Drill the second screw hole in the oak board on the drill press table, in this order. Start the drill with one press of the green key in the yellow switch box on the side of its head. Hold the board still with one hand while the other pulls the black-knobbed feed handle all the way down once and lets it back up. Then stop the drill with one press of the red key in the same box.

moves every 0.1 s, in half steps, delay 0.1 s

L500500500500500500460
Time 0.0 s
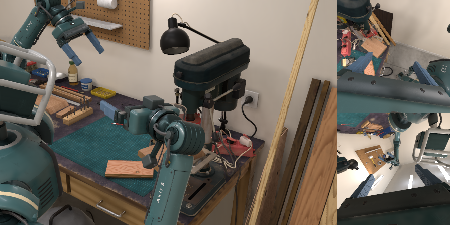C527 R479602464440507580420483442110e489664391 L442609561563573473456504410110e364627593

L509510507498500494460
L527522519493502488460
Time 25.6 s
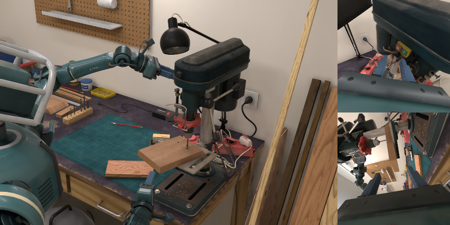C527 R492708533515500599500600500072e462719407 L513643614591538515514505401029e391647604

L529498512e525478497
L530502511
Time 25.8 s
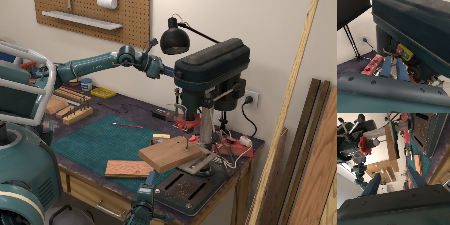C527 R492707533515500599500600500072e462719407 L516643615591537515514505401011e393645604

L530502510
L526502500
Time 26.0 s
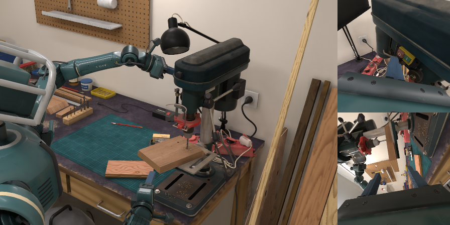C527 R492708533515500599500600500072e462719407 L520643616591538515514505401000e397642603

L522500489
L518500486
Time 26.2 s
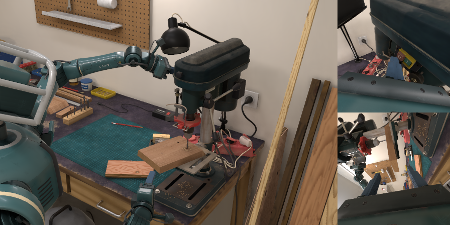C527 R492708533515500599500600500072e462719407 L523643615591538515514505401000e399641603

L516500487
L513500490
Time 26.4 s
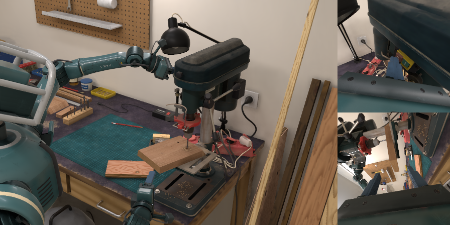C527 R492707533515500599500600500072e462719407 L523643615591537515515505401000e400641603

L506500493500502500500
L481500506
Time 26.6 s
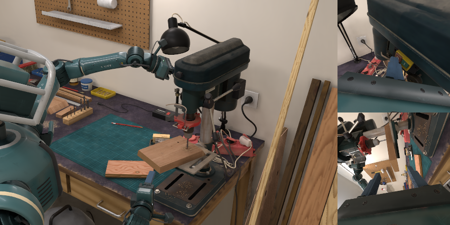C527 R492707533515500599500600500072e462719407 L524643614591538516515505401000e401640603

L457498515
L460498512
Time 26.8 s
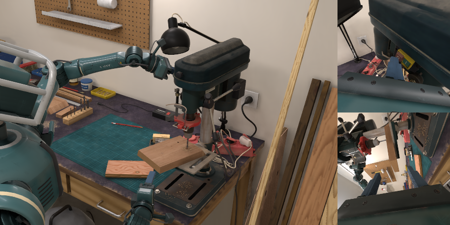C527 R492708533515500599500600500072e462719407 L521643615591538515514505401000e399641603

R498500501
hold
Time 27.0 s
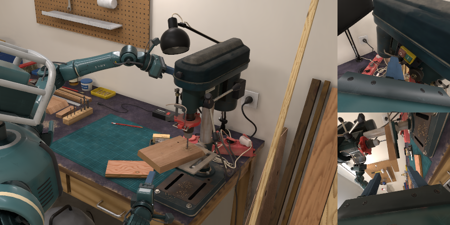C527 R492707533515500599500600500072e462719407 L517643617592537515514505401000e395644604

hold
hold
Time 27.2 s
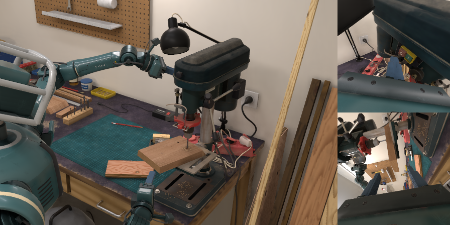C527 R492708533515500599500600500072e462719407 L518643617592538515514505401000e395644604

R500500500500500500538 L476500494500500500540
L454500488500500500540
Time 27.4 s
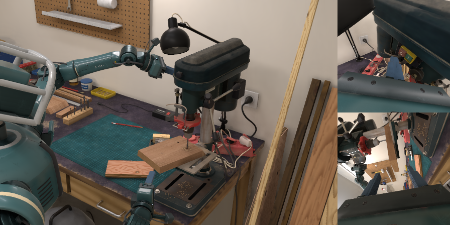C527 R492708533515500599500600500072e462719407 L517643617592538515514505401000e395644604

L431500478500500500540
L417498471499500503540
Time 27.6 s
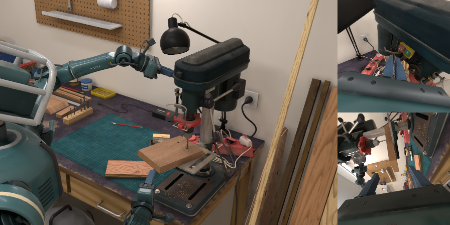C527 R492708533515500599500600500091e462719407 L509643614592537515514505401016e388649604

L414496459498498505540
L420492450497496508540
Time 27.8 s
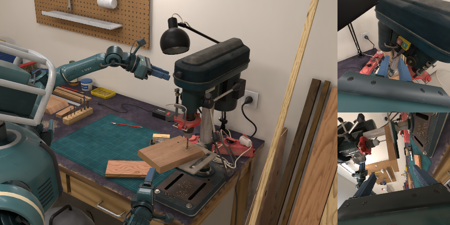C527 R492708533515500599500600500109e462719407 L500643610591539515515504401034e382654604

L423488443496494510540
L424486440494494513540
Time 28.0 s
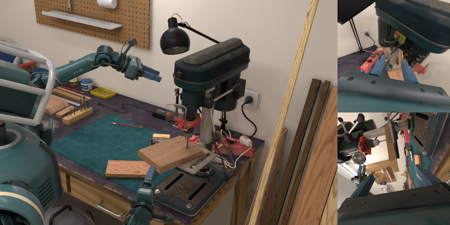C527 R492708533515500599500600500110e462719407 L492641605589542516517503401052e378657603

L426486439494494513540
L429488440494496513540
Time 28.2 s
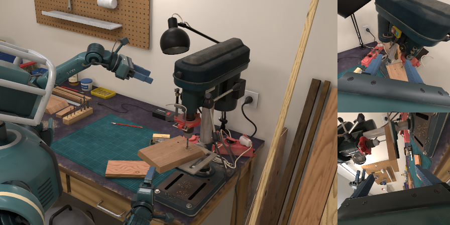C527 R492708533515500599500600500110e462719407 L486640600588545517518502402065e377658603

L432490443494496513540
L441490450494496513500
